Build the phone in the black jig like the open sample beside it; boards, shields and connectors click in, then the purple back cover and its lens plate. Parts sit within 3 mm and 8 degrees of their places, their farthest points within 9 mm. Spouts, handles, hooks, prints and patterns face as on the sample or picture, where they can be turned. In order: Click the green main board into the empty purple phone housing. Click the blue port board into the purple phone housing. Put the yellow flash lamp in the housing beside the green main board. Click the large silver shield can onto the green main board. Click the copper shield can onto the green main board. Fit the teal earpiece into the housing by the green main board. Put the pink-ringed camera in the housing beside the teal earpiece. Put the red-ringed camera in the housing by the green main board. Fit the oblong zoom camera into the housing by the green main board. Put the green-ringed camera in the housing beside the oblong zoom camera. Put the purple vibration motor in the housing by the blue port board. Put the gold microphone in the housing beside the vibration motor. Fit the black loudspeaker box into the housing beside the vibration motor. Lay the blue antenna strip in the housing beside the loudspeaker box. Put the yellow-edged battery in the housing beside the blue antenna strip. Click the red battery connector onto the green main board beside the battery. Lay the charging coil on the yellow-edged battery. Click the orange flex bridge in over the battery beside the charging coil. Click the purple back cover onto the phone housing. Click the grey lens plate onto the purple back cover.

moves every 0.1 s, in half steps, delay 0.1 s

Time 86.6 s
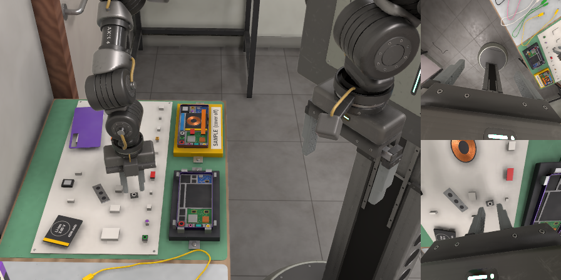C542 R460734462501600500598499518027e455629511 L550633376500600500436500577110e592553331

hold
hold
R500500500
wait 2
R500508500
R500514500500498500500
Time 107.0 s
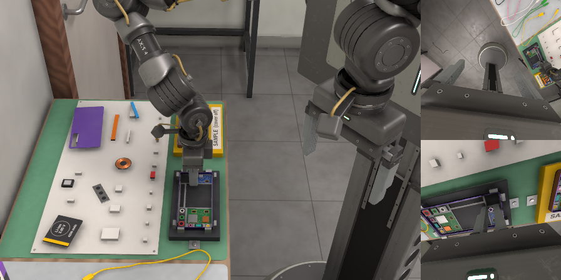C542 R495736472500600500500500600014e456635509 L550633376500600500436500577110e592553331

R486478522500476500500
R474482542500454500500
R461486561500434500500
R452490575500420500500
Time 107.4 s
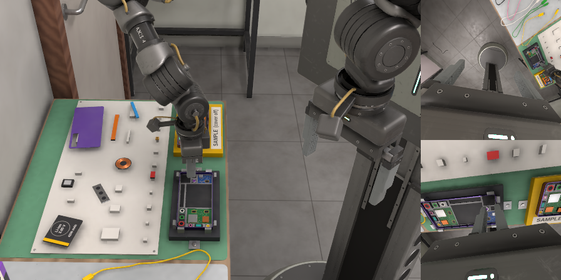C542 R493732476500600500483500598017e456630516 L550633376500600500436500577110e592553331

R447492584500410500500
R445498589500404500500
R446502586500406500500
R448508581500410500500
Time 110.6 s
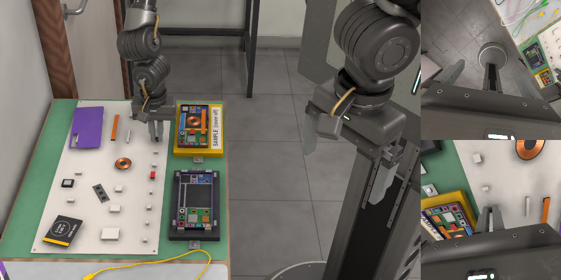C542 R470738512500600500400500500009e471622553 L550633376500600500436500577110e592553331

R509472487
R520468472
R535468449
R549474427
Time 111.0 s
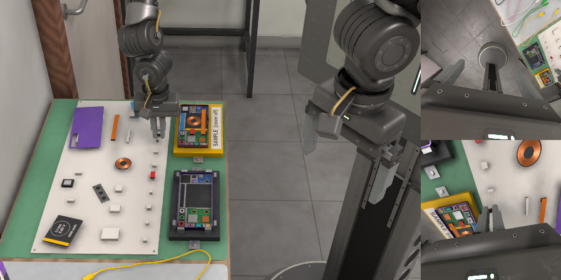C542 R472733508500600500400500500009e472620554 L550633376500600500437500577110e592553331

R563484409e452520419
R570494401500500500500e444528394
R570504401e446536375
R563512409e457540370
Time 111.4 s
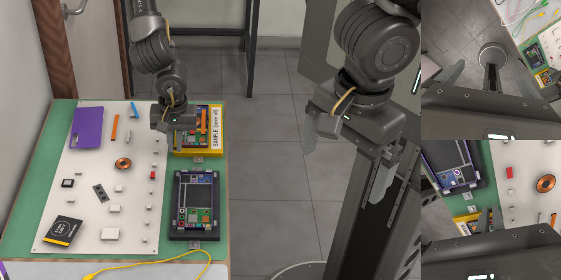C542 R485730490500600500400500500009e463624539 L550633376500600500436500577110e592553331

R551514426
R542512444
R527508464
R515506481
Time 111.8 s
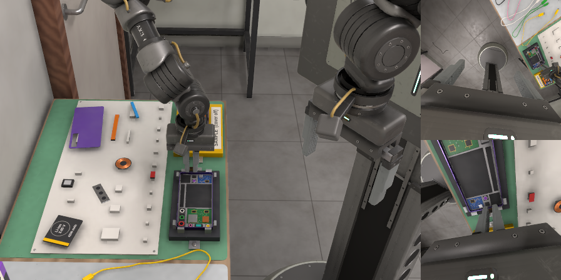C542 R495733476500600500400500500009e457631516 L550633376500600500437500577110e592553331

hold
hold
R500500500
hold
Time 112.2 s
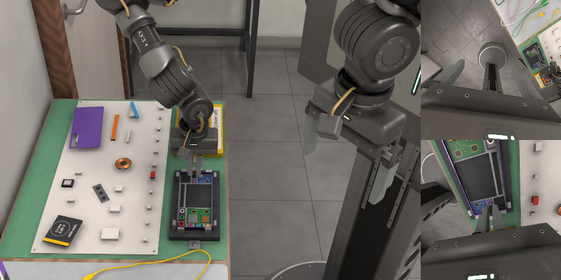C542 R496733474500600500400500500009e456633512 L550633376500600500437500577110e592553331

hold
R500506500
R498512501
R498514501
R499514503
R500510500
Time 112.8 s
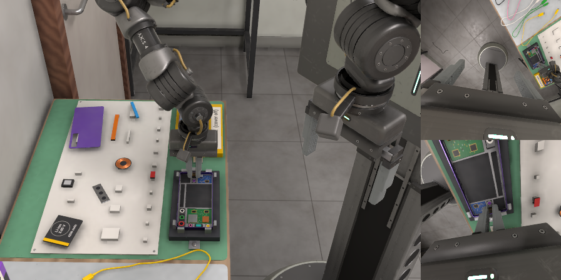C542 R496735474500600500400500500009e457634512 L550633376500600500436500577110e592553331

hold
hold
hold
hold
hold
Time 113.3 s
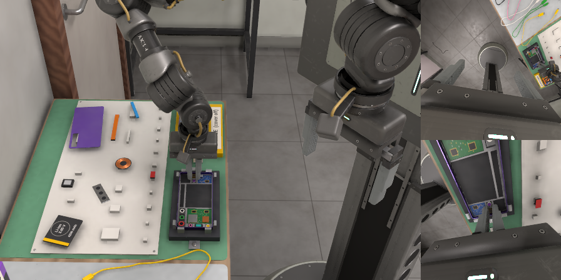C542 R496736474500600500400500500009e457635513 L550633376500600500436500577110e592553331

hold
R501500502
hold
R503500501
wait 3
R500500500500500500505
hold
hold
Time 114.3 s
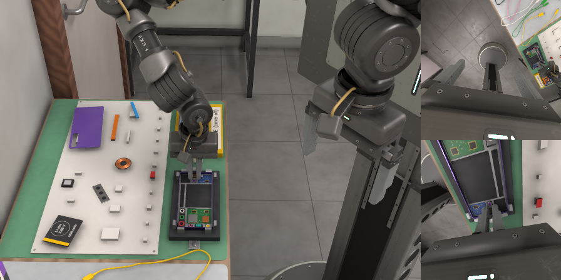C542 R496736475500600500400500500009e457635513 L550633376500600500437500577110e592553331

hold
hold
hold
R500490500
R497482499500500500522
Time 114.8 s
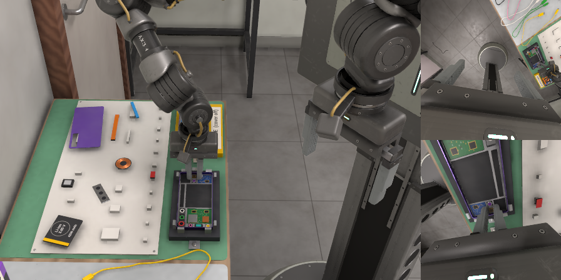C542 R496736475500600500400500500014e457635513 L550633376500600500437500577110e592553331

R484478499
R464480500
R433482499
R403484496
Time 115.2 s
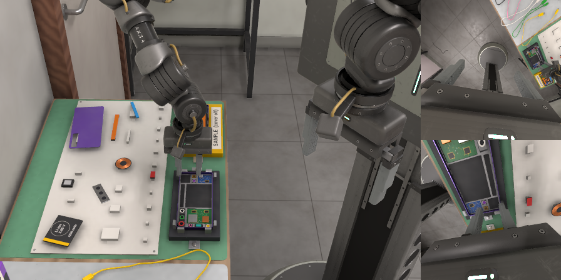C542 R491732474500600500400500500036e457632515 L550633376500600500437500577110e592553331

R378490497500502500500
R365492497e500464522
R358496496
R358498496
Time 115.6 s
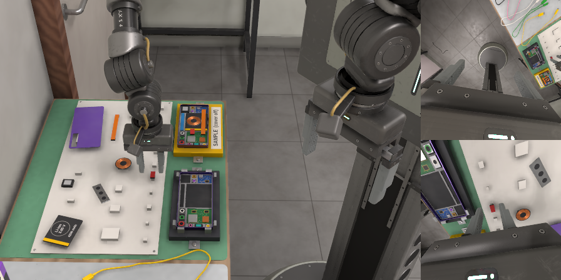C542 R466730474500600500400500501036e457624522 L550633376500600500437500577110e592553331

R360502495
R360506497
R367510496
R378514497501502502500
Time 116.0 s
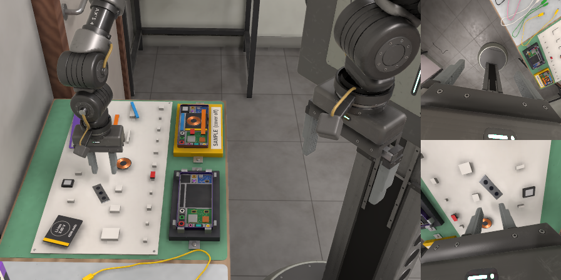C542 R438731473501600500400501501036e456622518 L550633376500600500436500577110e592553331

R401516497
R425514497
R453510499
R475506499
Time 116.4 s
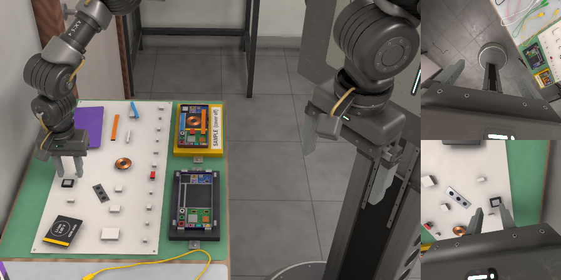C542 R419734472501600500400501502036e454626507 L550633376500600500437500577110e592553331

R492504502
hold
hold
hold
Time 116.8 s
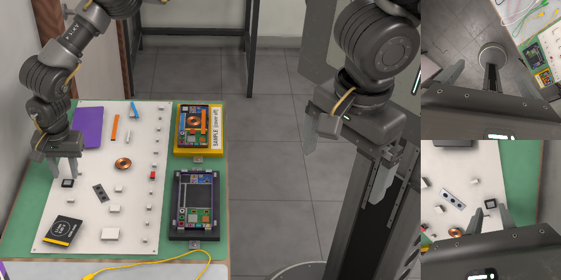C542 R417734472500600500400500502036e454627504 L550633376500600500437500577110e592553331

hold
R500506500
R500514500
R502522499
R502524499
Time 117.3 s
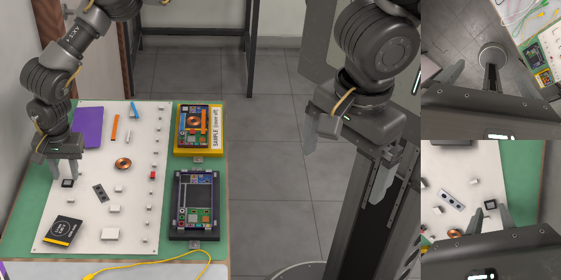C542 R417736472500600500400500502036e454628504 L550633376500600500437500577110e592553331

R502524499
R498518501
R500510500
hold
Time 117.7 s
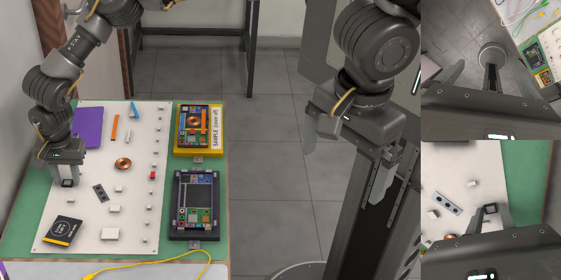C542 R417741472500600500400500502036e455631502 L550633376500600500436500577110e592553331

hold
hold
R500500500498502501489
hold
R500500500500500500500
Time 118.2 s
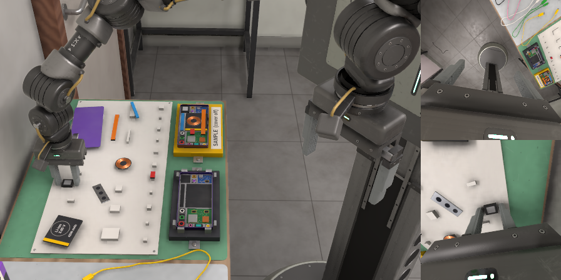C542 R417741472500600500400500502036e455631502 L550633376500600500436500577110e592553331

hold
hold
hold
R500494500
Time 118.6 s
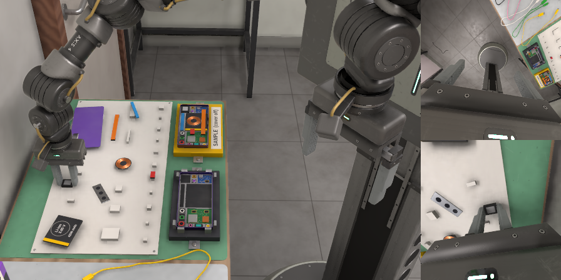C542 R417741472500600500400500502026e455632502 L550633376500600500436500577110e592553331

R500486500
R500476500
R504472500500502500500
R516468501500510500500
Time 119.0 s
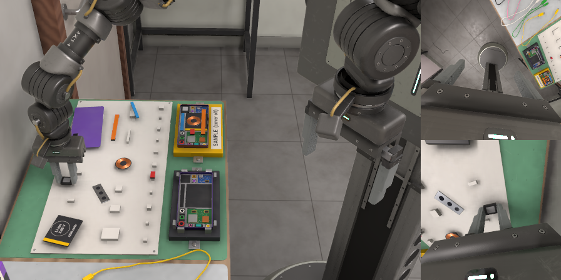C542 R417738472500600500400500502026e455630503 L550633376500600500436500577110e592553331

R535466499500520500500
R564468498500538500500e502470550
R591472496500554500500
R614482496499568498500
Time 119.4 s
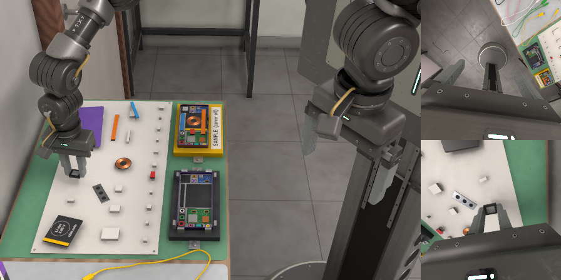C542 R426731472499600500402499522026e454625510 L550633376500600500436500577110e592553331

R624488495499576498500
R632494496499580498500
R632498493499582498500
R632504493499582498500
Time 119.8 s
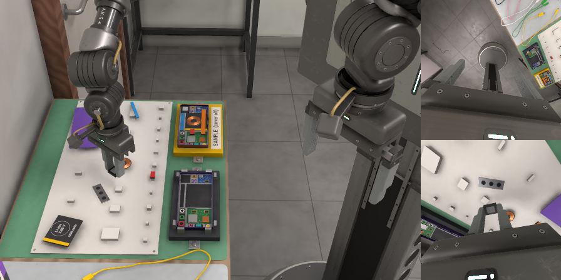C542 R451729471499600500426500568026e457625521 L550633376500600500437500577110e592553331

R632508493501580497500e502526490
R626512494501576497500e499528476
R615514495502570499500
R594514496500558500500
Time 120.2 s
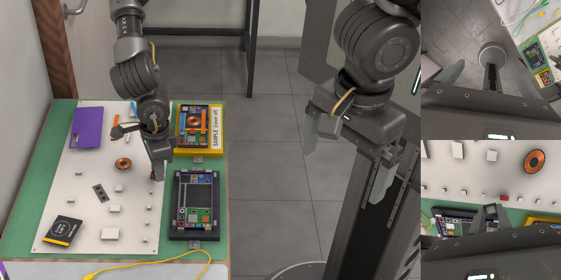C542 R477731470500600500472500596026e457630520 L550633376500600500436500577110e592553331

R572514496499546498500
R545510500499530498500
R524506499500516500500
R509502500
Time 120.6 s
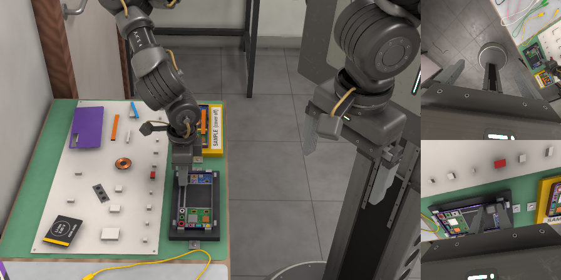C542 R490733470500600500500500600026e458636515 L550633376500600500437500577110e592553331

hold
hold
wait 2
R501506497
R501512497
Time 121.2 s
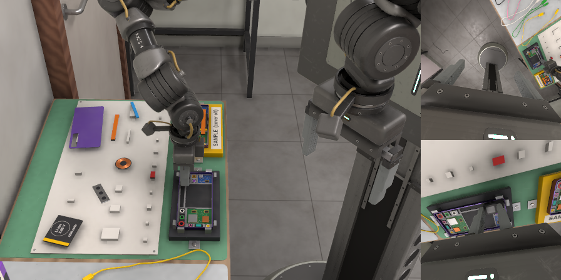C542 R490733469500600500501500600026e458637514 L550633376500600500437500577110e592553331

R502516499500498500500
R500514500
hold
R500504500
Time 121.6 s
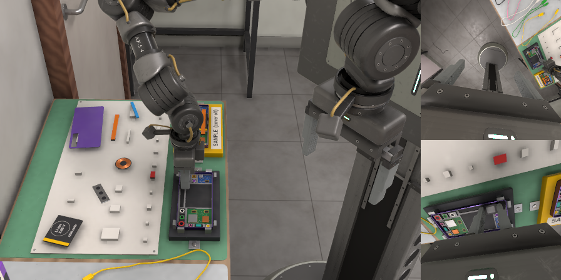C542 R491736469500600500500500600026e458639514 L550633376500600500436500577110e592553331

hold
hold
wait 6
R500500500500500500504
hold
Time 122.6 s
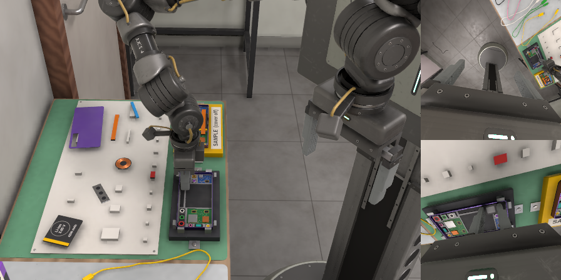C542 R491736469500600500500500600026e459639514 L550633376500600500436500577110e592553331

R500494500
R500486500
R500484491
R500490478
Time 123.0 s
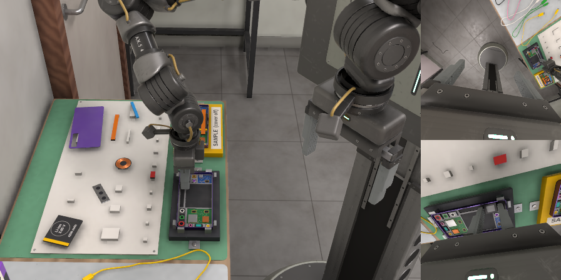C542 R490735469500600500500500600030e458638514 L550633376500600500437500577110e592553331

R500496464
R500500455
R500500458
R499500470
